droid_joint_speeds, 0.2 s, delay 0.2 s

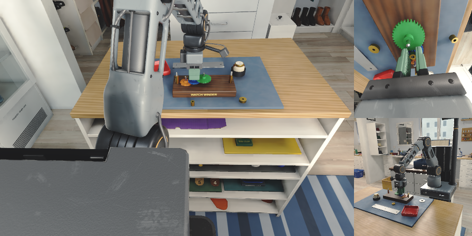R joints 16 22 107 0 52 -106, 479 -121 74, 0 0 -100, -100 -1 0, 14. Torso joints 457. Base. Camera -208 -115 503, 73 7 -68, 5 -100 -5

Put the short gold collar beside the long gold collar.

[0.00, -0.02, -0.02, 0.00, 0.04, 0.00, 1.00, 0.000, 0.000, 0.000, 0.00]
